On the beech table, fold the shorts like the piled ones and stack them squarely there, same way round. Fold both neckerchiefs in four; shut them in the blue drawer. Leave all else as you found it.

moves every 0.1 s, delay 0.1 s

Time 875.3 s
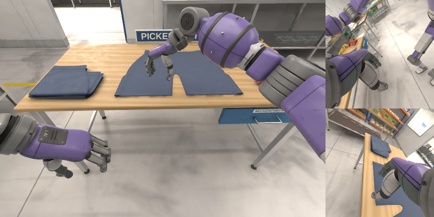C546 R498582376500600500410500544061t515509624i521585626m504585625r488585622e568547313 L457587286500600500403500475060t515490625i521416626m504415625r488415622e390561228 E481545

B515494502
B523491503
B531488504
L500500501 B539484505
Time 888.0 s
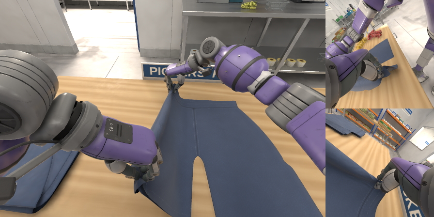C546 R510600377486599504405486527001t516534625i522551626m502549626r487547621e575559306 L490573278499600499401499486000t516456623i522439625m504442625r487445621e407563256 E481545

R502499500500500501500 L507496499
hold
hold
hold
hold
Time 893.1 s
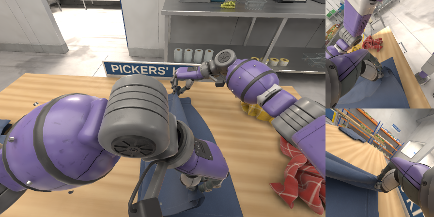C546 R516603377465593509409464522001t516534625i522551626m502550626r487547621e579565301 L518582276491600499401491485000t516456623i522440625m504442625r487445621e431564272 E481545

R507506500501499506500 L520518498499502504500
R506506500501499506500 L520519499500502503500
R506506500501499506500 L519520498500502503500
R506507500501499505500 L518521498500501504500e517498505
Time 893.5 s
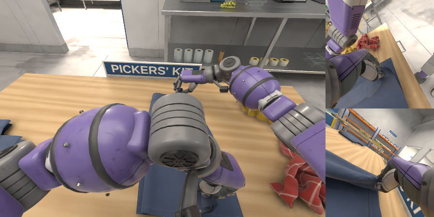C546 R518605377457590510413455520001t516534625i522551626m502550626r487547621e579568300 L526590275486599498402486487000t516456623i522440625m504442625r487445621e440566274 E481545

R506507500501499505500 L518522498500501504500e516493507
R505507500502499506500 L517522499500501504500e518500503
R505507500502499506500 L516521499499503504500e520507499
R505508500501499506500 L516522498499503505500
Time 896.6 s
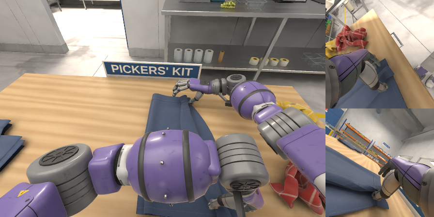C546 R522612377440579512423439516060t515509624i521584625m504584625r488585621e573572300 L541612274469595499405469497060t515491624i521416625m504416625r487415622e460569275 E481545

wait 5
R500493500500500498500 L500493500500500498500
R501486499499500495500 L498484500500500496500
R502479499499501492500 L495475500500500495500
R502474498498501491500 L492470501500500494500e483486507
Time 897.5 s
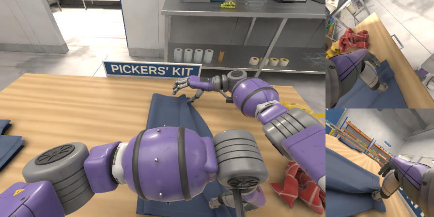C546 R523609376444582511420443516060t515509624i521584625m504584625r488585621e575571300 L541608274473596499404473497060t515491624i521416625m504416625r487415622e459568275 E481545

R503471496497502489500 L486467502500499492500e472475511
R506469494497502487500 L478465503500499490500e461470510
R509472490497503486500e526478497 L468467504500499490500e452480501
R512473487496503486500e526476497 L460469506500498489500e446491491
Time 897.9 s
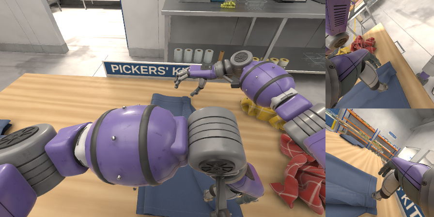C546 R525597374459591510412458520060t515509624i521584625m504584625r488585621e585566298 L534594274485599500401485496060t515491624i521416625m504415625r487415622e448560279 E481545

R514476485496503486500 L455475507500498489500
R515480483496503486500 L453482508500498491500e446508474
R516484481496503488500 L455489509500499495500e455507473
R517488479497502490500 L457495509
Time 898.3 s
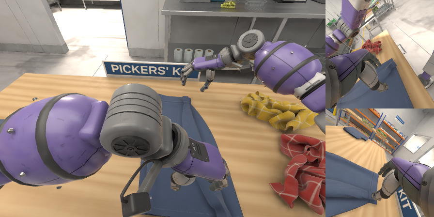C546 R532588368479598506406478527060t515509624i521584625m504584625r488585621e595557296 L516584277500600500400500493060t515491624i521416625m504415625r487415622e425559272 E481545

R519492475497502493500 L457497510
R521492472498502495500 L456497510
R522492469498502495500 L455497511
R522494466498502495500 L455498512
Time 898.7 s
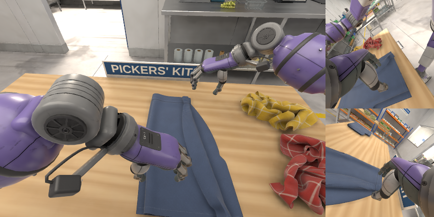C546 R541584357489599504405489530060t515509624i521584625m504584625r488585621e605551289 L498583282500600500400500493060t515491624i521416625m504415625r487415622e409558261 E481545

R524495463498503495500 L454499513
R525496461498503496500 L454499513
R523497463498502496500 L459499512
R520498468498501497500 L464499511
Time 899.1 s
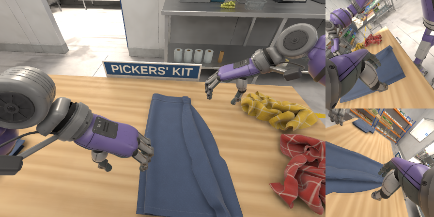C546 R551582341496600502406496535060t515509624i521584625m504584625r488585621e617538276 L478582287500600500400500493060t515491624i521416625m504416625r487415622e398556249 E481545

R515499475498501498500 L473500508
R511500482499501498500 L480500506
R507500490 L489500504
hold
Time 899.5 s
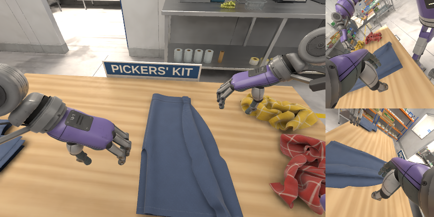C546 R557582331500600501407500536060t515509624i521584625m504584625r488585621e622523266 L468582290500600500400500493060t515491624i521416625m504416625r487415622e393554243 E481545

R500500500499500500500
hold
R500500500
B500500499
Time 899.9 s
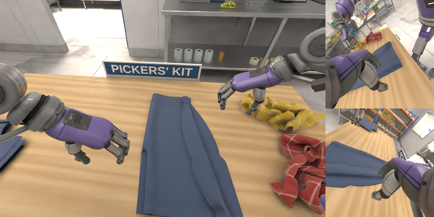C546 R557582331500600500407500536060t515509624i521584625m504584625r488585621e622522265 L467582290500600500400500493060t515491624i521416625m504415625r487415622e393554243 E481545

B498502492
B495505478
B491508461
B487510446
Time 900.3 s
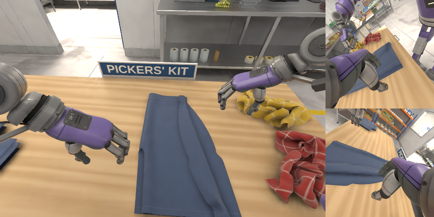C546 R557582331500600500407500536060t515509624i521584625m504584625r488585621e621521267 L467582290500600500400500493060t515491624i521416625m504415625r487415622e392554241 E481545

B485512437
B483514429
B483515428
B483515429
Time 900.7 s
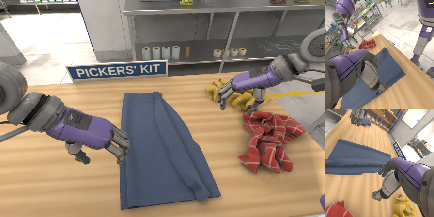C546 R557582331500600500407500536060t515509624i521584625m504584625r488585621e621522270 L467582290500600500400500493060t515491624i521416625m504415625r487415622e392554241 E481545

B485514435
B487511445
B490508458
B494505475
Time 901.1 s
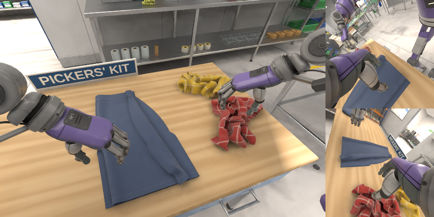C546 R557582331500600500407500536060t515509624i521584625m504584625r488585621e622521268 L467582290500600500400500493060t515491624i521416625m504415625r487415622e393554242 E481545

B498502489
hold
hold
hold
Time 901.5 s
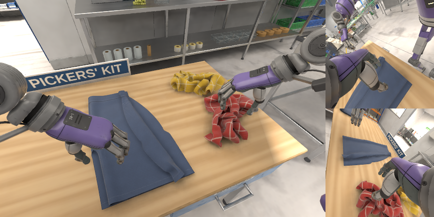C546 R557582331500600500407500536060t515509624i521584625m504584625r488585621e622521265 L467582290500600500400500493060t515491624i521416625m504415625r487415622e393554243 E481545

hold
R493500499500501500500t500497500i500504500m500504500r500503500 L496500504500499500500
R484501500500503500500t500491500i500509500m500509500r500509500 L491501509500498500500
R475501499500505500500t500486500i500514500m500514500r500514500 L487503513500497500500
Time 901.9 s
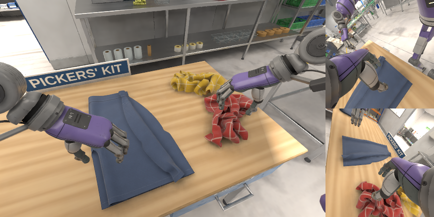C546 R555582331500600500407500537064t515508624i521586626m504587625r488587621e622522266 L466582291500600500400500492060t515491624i521416625m504415625r487415622e393554243 E481545

R469502499500507500500t500483499i500513500m500516500r500517500 L484504516500496500500
R462504498500508500500t500487498i500510499m500513500r500510500 L480506520500494500500
R456506498500509500500i500507498r500507500 L478509523500494500500
R454508499500510500500i500504499 L478511523500493500500
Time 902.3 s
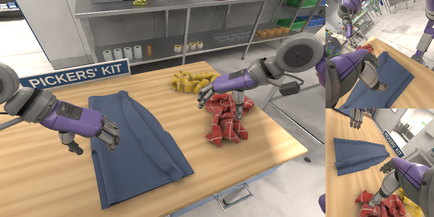C546 R541583330501600500411501546096t515489623i521602625m504605625r488604622e620531271 L459584299500600500401500485060t515491624i521416625m504415625r487415622e392554242 E481545

R456509500501510501500 L480512521500493500500
R457511499501510501500 L481513520501493500500
R459513499500510500500 L483514519501494500500
R459514500500510500500 L484516518501494501500
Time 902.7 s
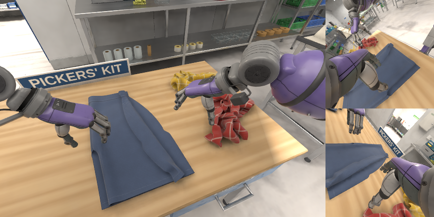C546 R523587330500600500419500559096t515488623i521606624m504606625r488607622e611550282 L451589307500600500403500476060t515491624i521416625m504415625r487415622e393555242 E481545

R460515501501510500500 L486517516500493501500
R461516500501510500500 L488517514500493500500
R462516500500510500500e463524516 L490517512500494500500
R462517501500510500500 L491519511500495500500
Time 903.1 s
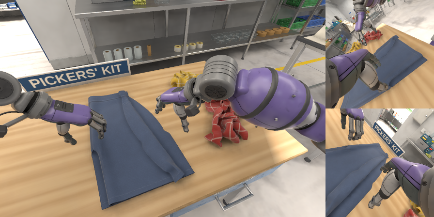C546 R506594330500600500429500570096t515488623i521606624m504606625r488607622e595564292 L445596314500600500406500467060t515491624i521416625m504415625r487415622e394558242 E481545

R463518502501509500500 L493521510501495500500
R465521501500508500500 L494524509501496500500
R467523501500507500500 L495525508500497500500e503506501
R472524501500506500500 L496525507500498500500
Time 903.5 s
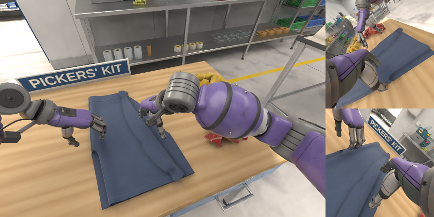C546 R491602330500600499438501579096t515488623i521606624m504606625r488607622e579574296 L442606318500600500408500461060t515491624i521416625m504415625r487415622e396561242 E481545

R476523501501505500500 L498522506
R483517501501504501500 L500517503501499500500
R488513501500503501500 L500512501
R494507500 L500507501500499500500
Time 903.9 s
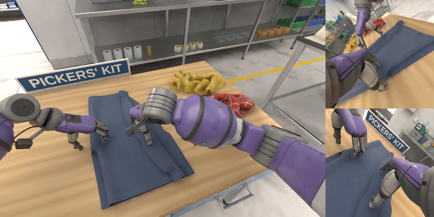C546 R482610331500600500444500583096t515488623i521606624m504606625r488607622e568580296 L441614320500600500409500459060t515491624i521416625m504415625r487415622e397564243 E481545

R498503500
L500500500
hold
hold
hold
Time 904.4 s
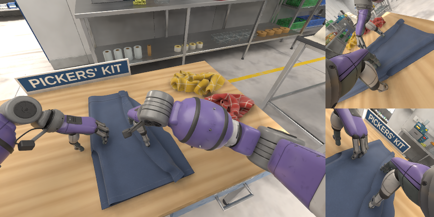C546 R481612331500600500445500583096t515488623i521606624m504606625r488607622e567581295 L441615320500600500409500458060t515491624i521416625m504415625r487415622e398564243 E481545

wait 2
L500501500
L500502500
L500503500
hold
L500502500
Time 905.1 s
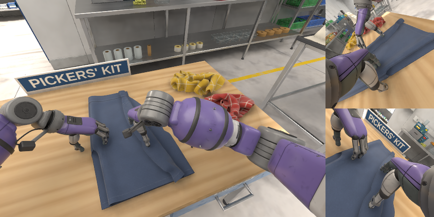C546 R481612331500600500445500583096t515488623i521606624m504606625r488607622e567581295 L441616320500600500409500458060t515491624i521416625m504415625r487415622e398565243 E481545

L500502500
L500503500
L500503500
hold
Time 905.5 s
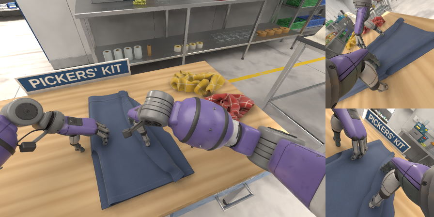C546 R481612331500600500445500583096t515488623i521606624m504606625r488607622e567581295 L441617320500600500409500458060t515491624i521416625m504415625r487415622e398565243 E481545

L500502500
L500502500
L500503500
L500503500
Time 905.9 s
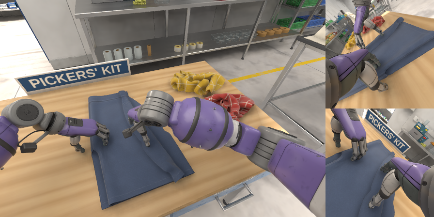C546 R481612331500600500445500583096t515488623i521606624m504606625r488607622e567581295 L441618320500600500409500458060t515491624i521416625m504416625r487415622e398565243 E481545

hold
Li500500501
Lm500500501
hold
Li500499500
L500502500
hold
Lm500499500
R500501500
R500503500 Li500498500
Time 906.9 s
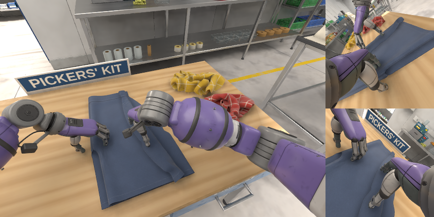C546 R481612331500600500445500583096t515488623i521606624m504606625r488607622e567581295 L441618320501600500409501458060t515491624i521416626m504416625r487415622e398566243 E481545

R500505500
R500505501
R500504501
R500505500
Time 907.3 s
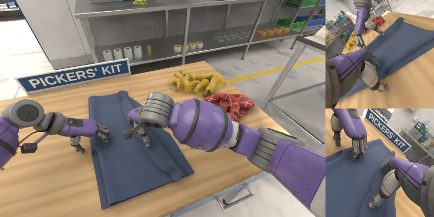C546 R481613331500600500445500583096t515488623i521606624m504606625r488607622e567581295 L441618320501600500409501458060t515491624i521416626m504416625r487415622e398566243 E481545

R500505500
R500505500
R500505500
R500505500 Li501498499
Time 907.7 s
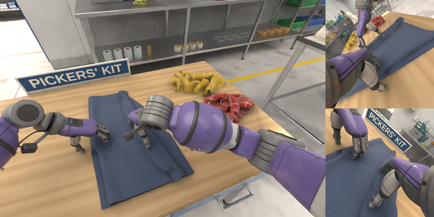C546 R481616331500600500445500583096t515488623i521606624m504606625r488607622e567582294 L441618320501600500409501458060t515491624i521416626m504416625r487415622e398566243 E481545

R500505500
R500504500
R500505500 L500502500m500499501
R500505500
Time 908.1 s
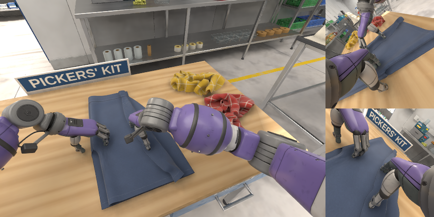C546 R481617331500600500445500583096t515488623i521606624m504606625r488607622e567583294 L441618320501600500409501458061t515491624i522415625m504416625r487415622e398566243 E481545

R500500500 Li500499501
L500503500i499499501
R500500501 Lm499498500
Rt501500500m501500500 Li499500500
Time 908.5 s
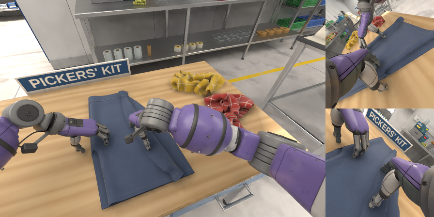C546 R481617331500600500445500583096t515488623i521606624m504606625r488607622e567583293 L441618321501600500409501458061t515491624i521415625m504416625r487415622e398566243 E481545

hold
hold
Rt501501500m501500501 Lm500498501
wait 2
Rt500501500
Rt499500501 Li500501500
hold
Rm500500499 L500502500
Lm501497500
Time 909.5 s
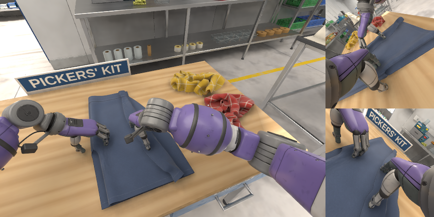C546 R481617331500600500445500583096t515488623i521606624m504606626r488607622e567583294 L441618320501600500409501458060t515491624i521415625m504416625r487415622e398566243 E481545

R501501501t500499500
R503501503501500500500m500501500
R506501505 Li500501500m500497501
R508501507501500500500
R509501508m499500500 Lm500498501
